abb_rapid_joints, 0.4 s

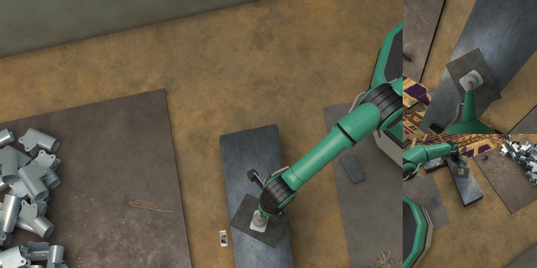R joints -24 84 -2 31 -7 54 -91, 691 249 100, 23 0 -97, -85 -48 -20, 40. Torso joints 15. Camera 714 606 1598, 6 -41 -91, -98 16 -14
MoveAbsJ [-24.1,84.1,-1.8,31.5,-7.5,54.3,-91.1], vmax, fine, tool0;
g_MoveTo 40.0;
Set_torso [15.0];

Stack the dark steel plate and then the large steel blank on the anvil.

MoveAbsJ [-23.4,64.9,7.8,50.3,-6.4,39.9,-91.4], vmax, fine, tool0;
